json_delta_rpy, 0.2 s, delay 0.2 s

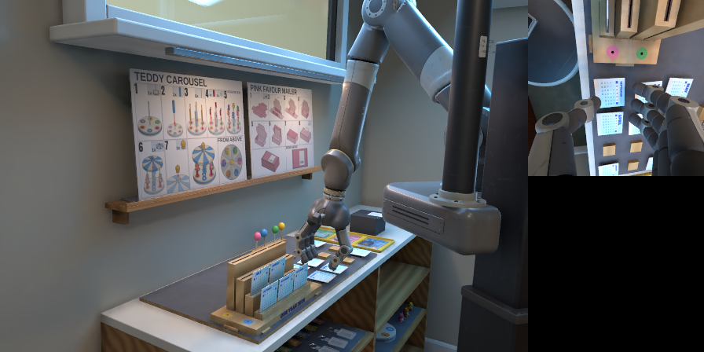R 430 171 73, 11 10 -99, 78 61 15, 51, tips 0 -38 176, 30 35 178, 0 36 178, -30 36 178. Base. Camera -671 697 478, 94 -30 -14, -30 -95 3

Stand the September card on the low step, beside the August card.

{"arm": {"position": {"x": 0.1, "y": 0.1, "z": -0.7}}}
